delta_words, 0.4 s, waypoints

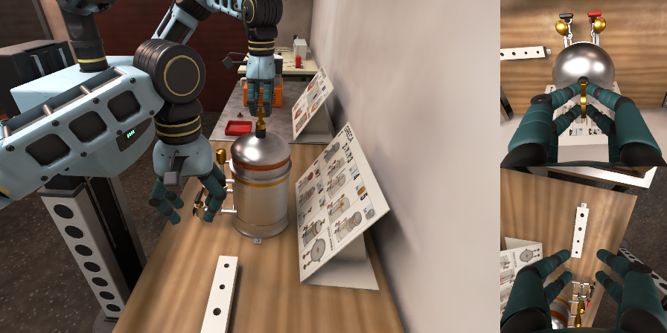R -99 303 342, 0 100 0, -100 0 -7, 36, tips 19 -26 131, 19 26 131, -19 26 131, -19 -26 131. L 24 260 663, 0 100 0, 17 0 98, 1, tips 19 8 130, 19 -9 131, -19 -9 131, -19 9 131. Base. Camera 634, -1 55 84, 100 2 0

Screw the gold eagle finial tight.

R right 0 open 1t500500500i500500500m500499499r500500500 L down 2 near 1 cw 60 close 1t500471480i500541465m500541464r500458463 B500500500
